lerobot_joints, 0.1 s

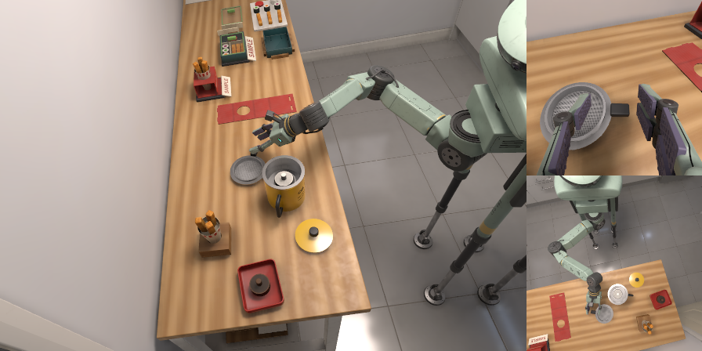R joints 52 99 -71 105 -124 82 63, 884 -25 84, 79 -15 -60, -18 -98 0, 61. Torso joints 522. Base. Camera 688 785 976, 14 -59 -79, -99 -8 -12
{"j1.pos": 51.7, "j2.pos": 98.8, "j3.pos": -71.1, "j4.pos": 104.9, "j5.pos": -124.5, "j6.pos": 81.9, "j7.pos": 63.4, "grip.pos": 50, "t1.pos": 521.6, "forward.pos": 0.0, "left.pos": 0.0, "turn_left.pos": 0.0}

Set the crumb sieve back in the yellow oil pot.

{"j1.pos": 52.0, "j2.pos": 97.9, "j3.pos": -72.5, "j4.pos": 105.8, "j5.pos": -127.0, "j6.pos": 81.7, "j7.pos": 65.4, "grip.pos": 50, "t1.pos": 521.7, "forward.pos": -0.2, "left.pos": 0.0, "turn_left.pos": 0.0}
